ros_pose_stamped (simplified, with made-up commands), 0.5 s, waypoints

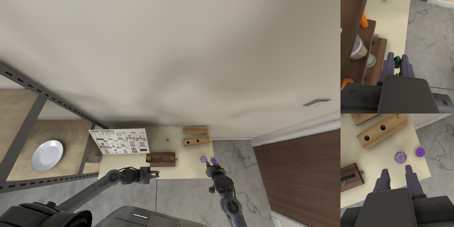R 267 -250 268, 42 0 -91, 0 -100 0, 33. L 141 88 212, 14 -70 -70, -98 -20 0, 15. Base. Head 11 66. Camera 218 11 1083, 40 8 -91, 19 -98 0
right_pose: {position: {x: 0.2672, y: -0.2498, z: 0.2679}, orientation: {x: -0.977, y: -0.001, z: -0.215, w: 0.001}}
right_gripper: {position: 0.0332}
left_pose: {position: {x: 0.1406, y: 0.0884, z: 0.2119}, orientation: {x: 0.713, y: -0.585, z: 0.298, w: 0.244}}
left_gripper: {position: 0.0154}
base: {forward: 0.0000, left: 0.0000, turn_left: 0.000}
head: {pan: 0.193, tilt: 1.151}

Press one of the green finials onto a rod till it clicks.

right_pose: {position: {x: 0.2673, y: -0.2500, z: 0.2679}, orientation: {x: -0.977, y: -0.001, z: -0.215, w: 0.001}}
left_pose: {position: {x: 0.1809, y: 0.1328, z: 0.2893}, orientation: {x: 0.686, y: -0.460, z: 0.469, w: 0.312}}
left_gripper: {position: 0.0000}
base: {forward: 0.0000, left: -0.0002, turn_left: 0.000}
head: {pan: 0.191, tilt: 1.150}
